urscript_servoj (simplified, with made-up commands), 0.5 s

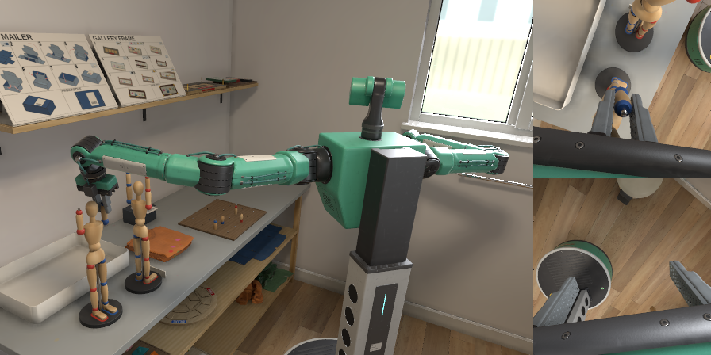R joints 23 86 -21 123 -92 94 -146, 419 -459 278, 0 0 -100, 0 -100 0, 110. L joints 76 124 -77 62 111 -94 -90, 83 897 376, 22 -12 -97, -51 -86 -1, 18. Torso joints 701. Base. Camera -1159 783 927, 89 -30 -34, -30 -95 6
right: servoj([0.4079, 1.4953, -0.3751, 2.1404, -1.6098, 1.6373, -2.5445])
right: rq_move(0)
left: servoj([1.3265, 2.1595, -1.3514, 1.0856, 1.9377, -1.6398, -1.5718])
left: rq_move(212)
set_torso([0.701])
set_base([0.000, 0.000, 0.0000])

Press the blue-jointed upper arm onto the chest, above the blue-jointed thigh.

right: servoj([0.4084, 1.4973, -0.3743, 2.1402, -1.6074, 1.6373, -2.5455])
left: servoj([1.3113, 2.1557, -1.3303, 1.0740, 1.9355, -1.6630, -1.5722])
left: rq_move(254)
